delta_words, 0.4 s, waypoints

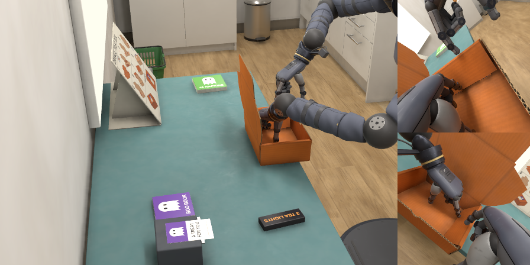R 283 849 1683, 5 99 -15, -95 0 -30, 57, tips 15 -2 124, 15 96 125, 6 44 74, -10 40 67, -21 39 59. L 203 927 1582, -8 99 13, 27 15 -95, 63, tips 15 5 125, 15 -103 125, 6 -44 74, -10 -40 66, -21 -39 59. Base. Camera 952, -2 50 87, 100 4 0

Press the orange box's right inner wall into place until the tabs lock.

R left 14 down 10 away 21 tipnear 12 tipright 4 open 1t500500500i500500500m500500500r500500500l500500500 L right 2 down 7 near 1 tipaway 1 open 5t501504499i500499499m500500500r500500500l500500500 B500500500
